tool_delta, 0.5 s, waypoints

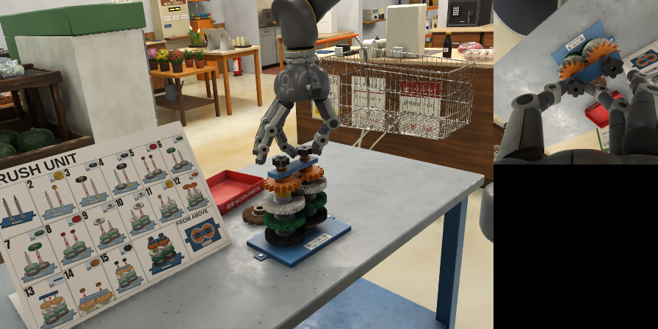R 97 302 880, 0 100 0, -99 0 -11, 28, tips 0 -27 175, 30 99 174, 0 25 178, -30 98 175. Base. Camera 1306, -3 35 94, 100 9 0

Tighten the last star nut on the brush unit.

R500499499500500619486t500515495i500496502m500478492r500496501 B500500500
